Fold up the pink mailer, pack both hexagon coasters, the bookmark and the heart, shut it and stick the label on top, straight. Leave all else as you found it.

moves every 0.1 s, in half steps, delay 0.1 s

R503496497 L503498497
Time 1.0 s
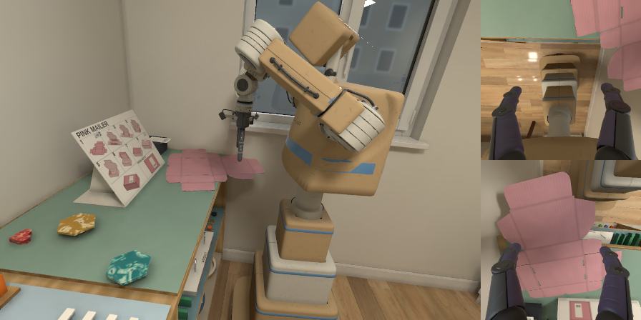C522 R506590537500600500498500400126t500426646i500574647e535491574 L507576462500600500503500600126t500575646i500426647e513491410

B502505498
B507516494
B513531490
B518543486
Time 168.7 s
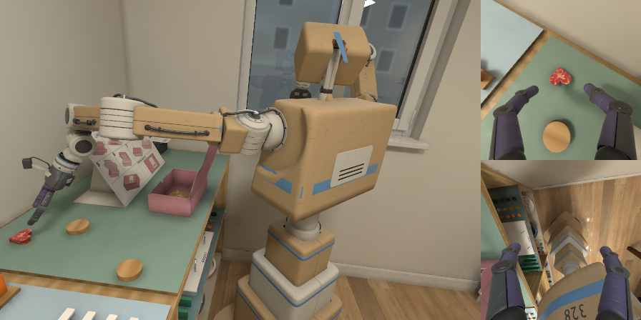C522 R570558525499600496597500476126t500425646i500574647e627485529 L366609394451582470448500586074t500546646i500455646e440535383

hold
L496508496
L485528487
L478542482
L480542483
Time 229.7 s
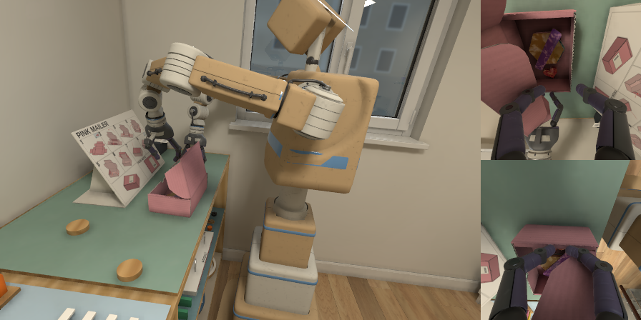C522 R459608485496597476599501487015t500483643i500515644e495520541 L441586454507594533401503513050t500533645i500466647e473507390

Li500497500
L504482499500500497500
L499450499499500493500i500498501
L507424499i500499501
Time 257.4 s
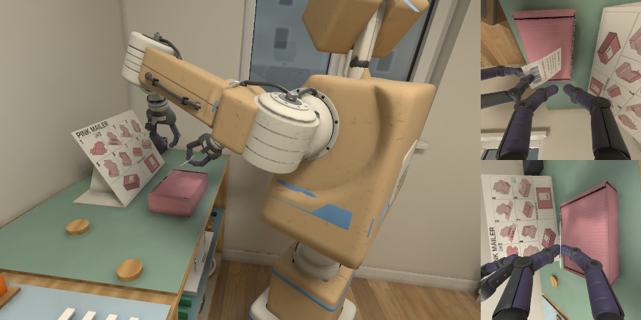C522 R463586453435564541562576481000t500493645i500504646e552563465 L443571451505593537401500512007t500512646i500488646e460504374

R504508502504500513500 L508512509
R506520503507498526500 L512526516
R507530505510498532500 L515532522
R508532506509498530500 L513532523
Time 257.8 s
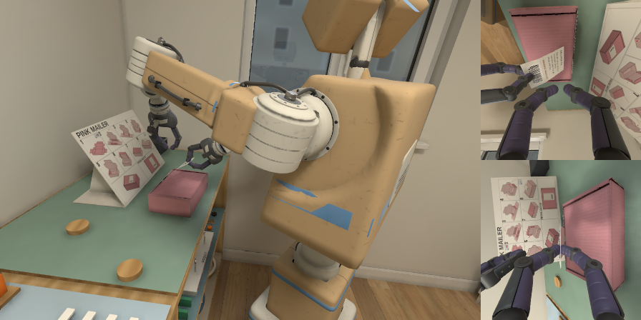C522 R463588454428554542553583484000t500493645i500504646e553560472 L444575454505593537401501512007t500512646i500488646e461506376

R507532505509498530500 L512532522
R508530506509496527500 L512530519500502503500
R505518506505498517500t500515492i500480489 L509518510
hold
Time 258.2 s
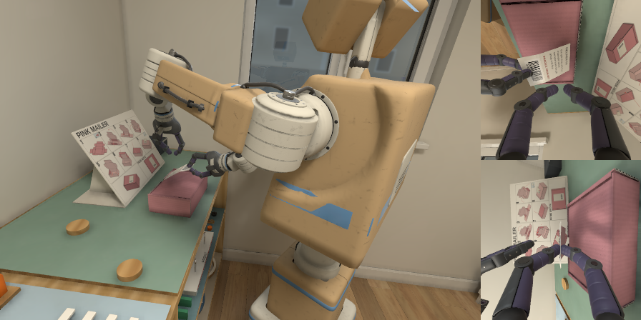C522 R463594455417536544535593490000t500493645i500504646e549544478 L446582459505593537401500513007t500512646i500488646e465510382

R503500500500500500500
R504500499 L504498496
hold
hold
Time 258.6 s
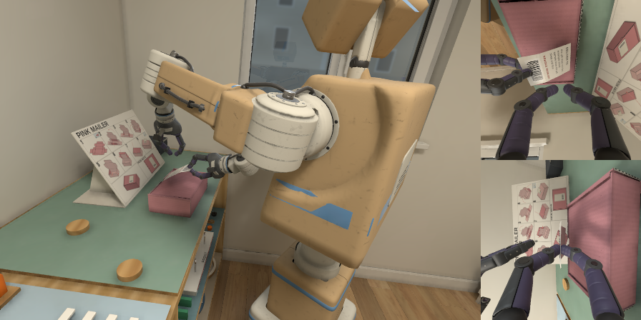C522 R464595455417535544534594490000t500493645i500504646e548542477 L446582459505593537401500513007t500512646i500488646e465511383

R503508494500504503500
R503518489501506507500
R503520489501506507500
R505516493500504506500
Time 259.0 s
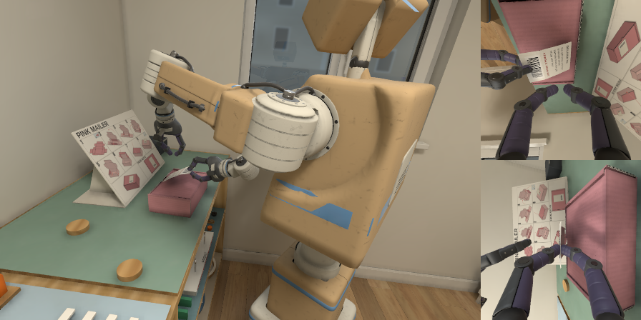C522 R464598454417532546531595489000t500493645i500504646e546543475 L446582459504593537401500513007t500512646i500488646e465511383

R506516497
R507514499
R504508499
R504502499
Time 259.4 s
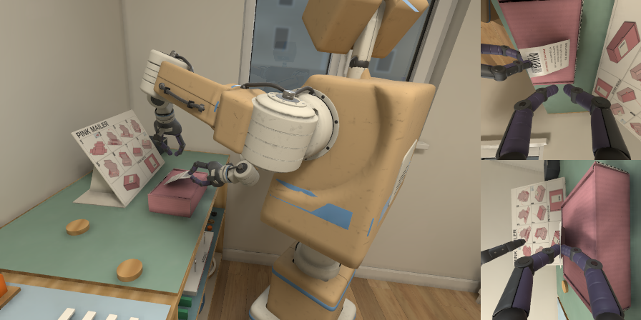C522 R464601454417531547529595488000t500493645i500504646e545545472 L446582459504593537401499513007t500512646i500488646e465511383

hold
hold
L500538492520500495500
L498576489540500491500
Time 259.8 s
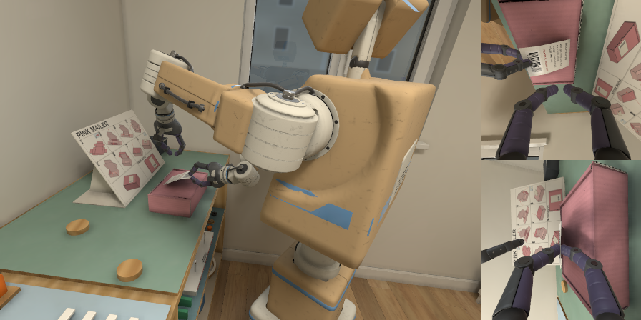C522 R465602454417531547529595488000t500493645i500504646e545545472 L446582459504593537401499513007t500512646i500488646e465511383

L492590483553498487500
L494586484550498487500
L498574489537498490500
R504496502 L502558493523500495500
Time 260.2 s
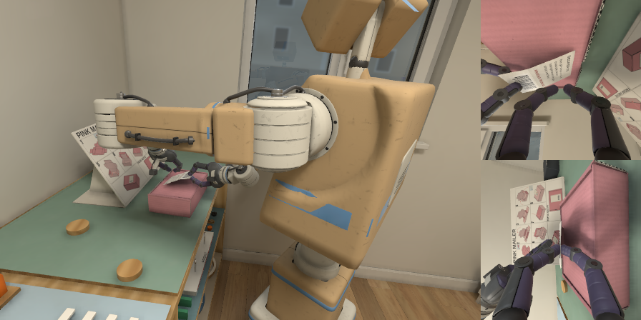C522 R464602453418531547529595488000t500493645i500504646e545545472 L445601457511575565401503513007t500512646i500488646e450531361

R503496503 L504538499
R499498501 L503524500
R497498500 L503512500
R497498500 L503512497
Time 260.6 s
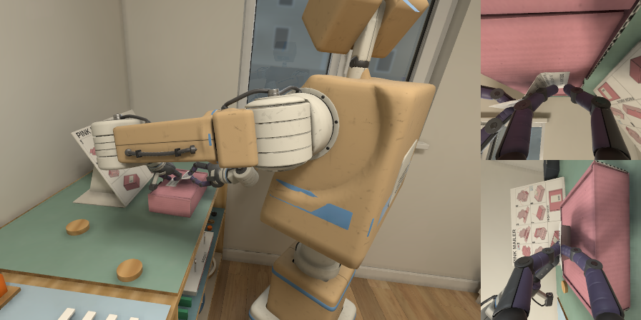C522 R464602454417531547529595488000t500493645i500505646e545545472 L445608457512571570401503513007t500512646i500488646e451540357

L504512499
L504512499
L506514497i500498501
Li500497501
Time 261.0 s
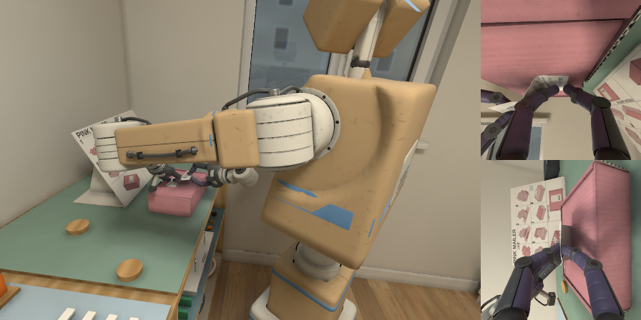C522 R464602454418531547529595488000t500493645i500505646e545545471 L444609457512570570401503513005t500512646i500490646e451541357

Li500497502
hold
Rt500511494i500484492 Lt500501501i500496502
Rt500504499i500495498
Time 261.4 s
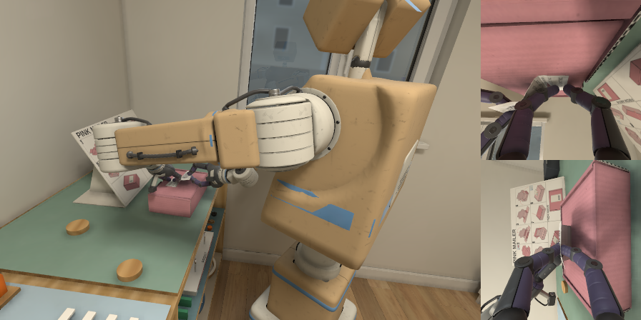C522 R464602454418531547529595488000t500493645i500505646e545545471 L444609457512570571401503513005t500512646i500490646e451541357

Rt500499500i500501500
Rt500497500i500503500
Rt500495500i500505500 Lt500502501i500495503
Rt500490500i500512500
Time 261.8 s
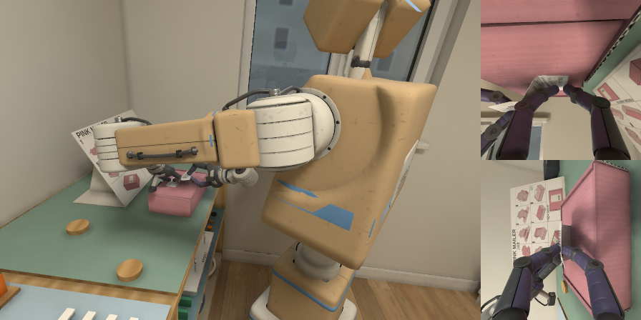C522 R464602454417531547529595488000t500491645i500506646e545545471 L444609457512570571401503513005t500512646i500490646e451541357

Rt500493501i500513501
Ri500512501 Li500494503
Ri500508501
Lt500502501i500493503
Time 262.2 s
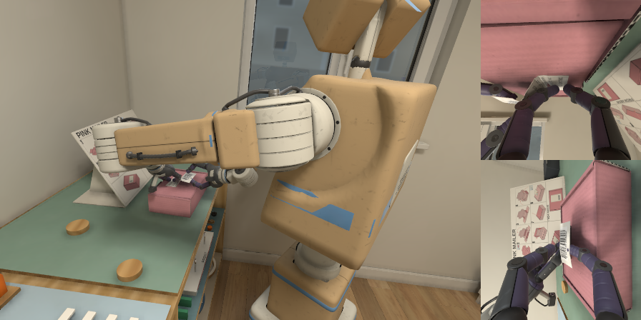C522 R463602454417531547529595488019t500483646i500519647e545545471 L444609457512570571401503513005t500512646i500490646e451541357

Ri500502500
Ri500499500 Li500492503
hold
Ri500498500 Lt500503501
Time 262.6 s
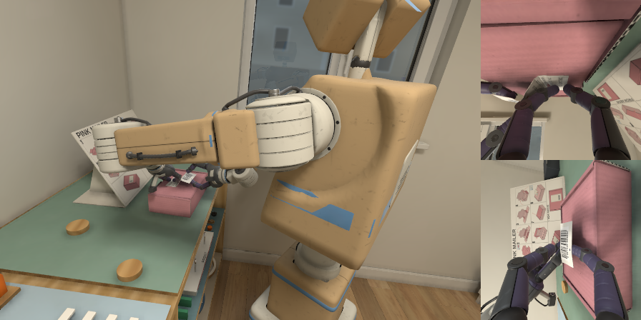C522 R463602454417531547529595488021t500483646i500521647e545545471 L444609457512570571401503513005t500512646i500490646e451541357

Ri500497500 Li500492504
Ri500497500 Li500491504
R508496500i500497500
R514496498 Li500490504
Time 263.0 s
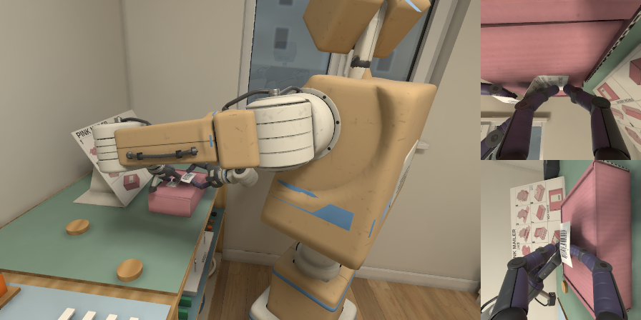C522 R464602454417531547529595488018t500483646i500518647e545545471 L444609457512570571401503513006t500512646i500490646e451541357

R519496497i500498500
R519498497
R517498495 Lt500503501
R517498495 Li500490504
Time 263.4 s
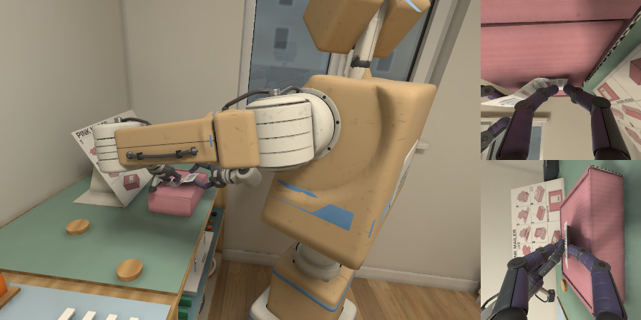C522 R467601453417531547529595488017t500483646i500516647e546545472 L444609457512570571401503513007t500512646i500489646e451541357

R519496497i500499499
R520496495i500497498 Lt500504501
R520496495i500495497 Lt500503501i500491503
R522496494i500492497
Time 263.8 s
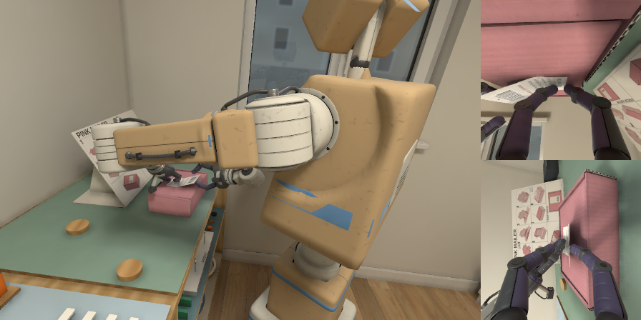C522 R469602453417531547529595488023t500483646i500522649e546545473 L444609457512570571401504514009t500513646i500487647e451541357

Ri500492496 L506514497
R511496498i500491496 Li500495502
Ri500491496 Lt500499500i500497502
Ri500491496 Li500498502
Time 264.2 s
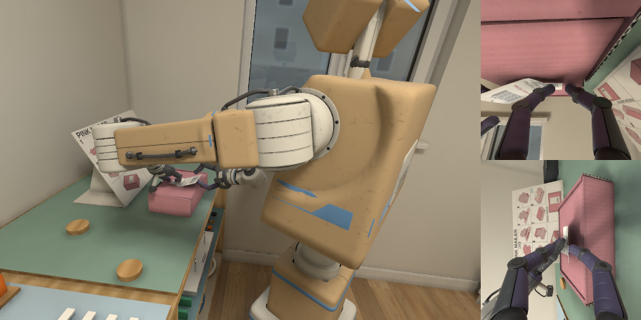C522 R471601452417531547529595488020t500483646i500519648e546545473 L445609457512570571401504514015t500515647i500483647e451541357

Ri500491496 Li500500502
L506510497i500501502
R504496499 L504500499t500498499i500502501
R501496499 L503492497i500502501
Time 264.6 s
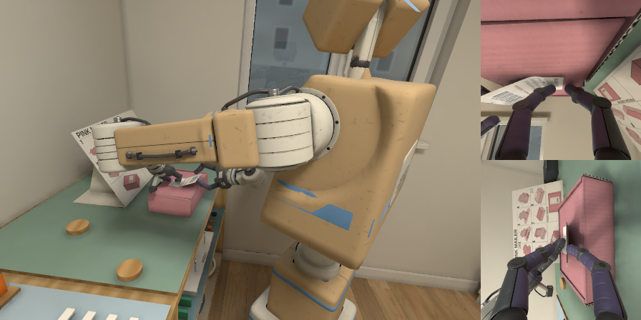C522 R471601452417531547529595488017t500483646i500517647e546545473 L445609457513570571401504514014t500514647i500484648e451541357

R500496500i500494497 L503482497i500502500
R497496500 L503466494i500503500
R493496504i500499500 L502446490i500503498e489466488
R490496504i500502501 L502446487
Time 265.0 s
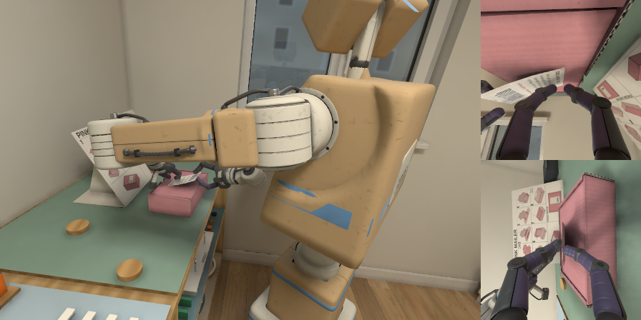C522 R470601452417531547529595488010t500483646i500510643e546545473 L445605456512571570401503513010t500513646i500486649e450539356

R487496504i500503502 L502466490
R486498505i500504502
R486498505i500504502 L503496500500500500500
R489496502i500504501
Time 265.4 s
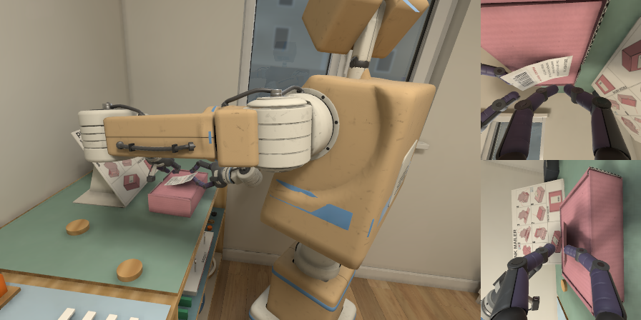C522 R467601453418531547529595488013t500483646i500513645e546545473 L444599455512571570401503513008t500513646i500488647e448534353

Ri500503501
Ri500503501
hold
hold
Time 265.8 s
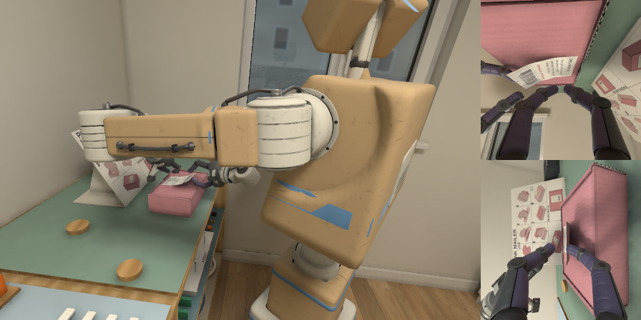C522 R465601453418531547529595488017t500483646i500517647e545545472 L444599455511571570401503513008t500513646i500488647e448534353

hold
hold
L504496502
hold
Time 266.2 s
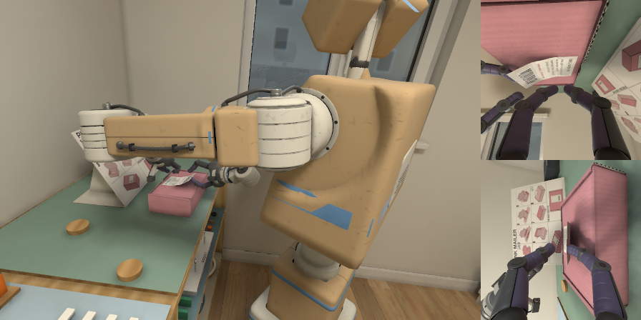C522 R465601453417531547529595488018t500483646i500517647e545545472 L444599455512571570401503513008t500513646i500488647e448534353

Ri500499500 L504496502
hold
hold
hold
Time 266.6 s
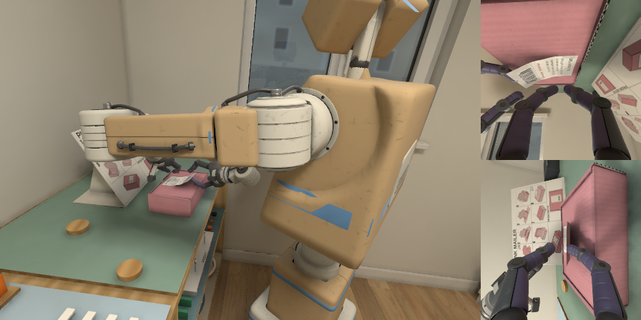C522 R465601453417531547529595488017t500483646i500517647e545545472 L444599455512571570401503513008t500513646i500488647e448534353

R500498500498496486500 L501510501
R497500500494494473500 L498524504
R496500504493492466500i500500499 L500530506
R496498504495494464500 L498528504
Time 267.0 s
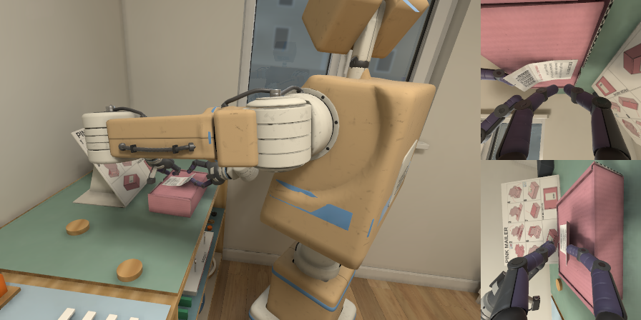C522 R464602453421542544541590487017t500483646i500517647e548547475 L444602456512571570401503513008t500513646i500488647e449536354

R494498503496496466500 L501516501
R494500503494498467500 L501504499
R494500503493498466500
R496502501494500467500i500500501
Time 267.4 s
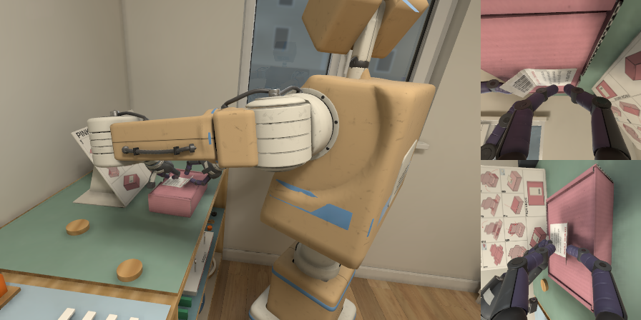C522 R463603454432562540562577486016t500483646i500516646e552556473 L443606456512571570401503513008t500513646i500488647e450538356

R500502500497500479500i500501501
Ri500502502
Ri500503502
Ri500503502
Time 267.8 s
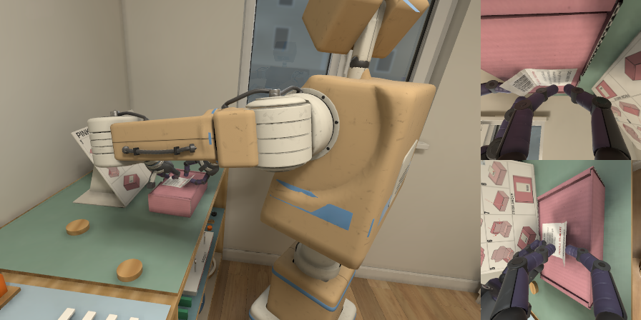C522 R463604454441571538572568485015t500483646i500515646e550559466 L443606456512571570401503513008t500513646i500488647e450538356

Ri500504502 L503498500
Ri500501500 L503506500
R504492502 L504516499
R507492502i500499499 L504518499
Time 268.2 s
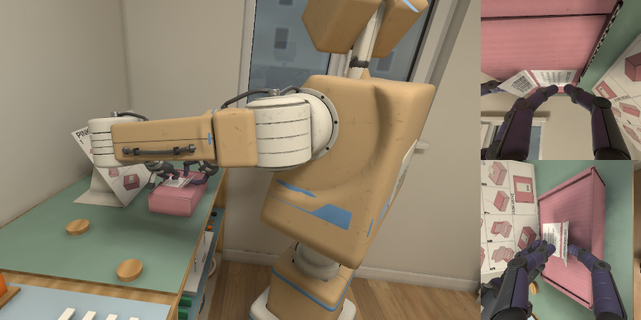C522 R462604454441571539572568485018t500483646i500518647e550559466 L443607456512571570401503513008t500513646i500488647e450538356

L503514500
L503512500
R504496502 L504514499
R504496504 L504516499
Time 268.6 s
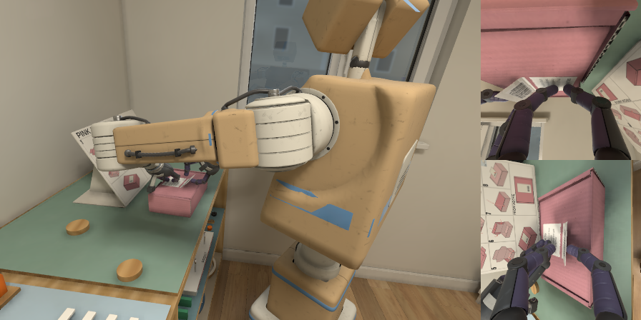C522 R463603454441571539571568485017t500483646i500517646e550559467 L443609456511570571401503513007t500512645i500488646e451540356

R505496506 Lt500501501
R507496505 Li500501500
R510498505499500499500 Lt500498499i500506498
R510498502 Lt500494498i500511496
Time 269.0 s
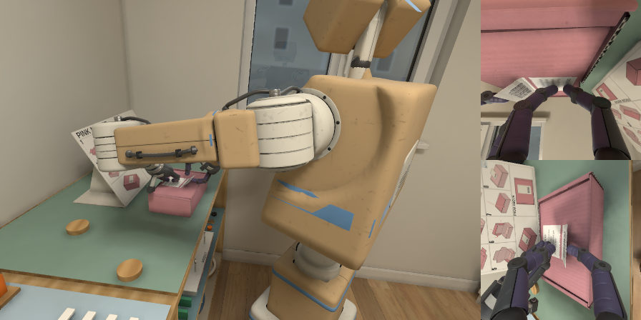C522 R464603455441571539572568485017t500483646i500517646e551560467 L443609457511570571401503513007t500512645i500488646e451540357

R511498501500500497500
R511498498500500497500 Lt500494498i500509496
R513498496500500497500 L512512495t500505503i500494503
R513498499500500497500 Lt500506503i500493503
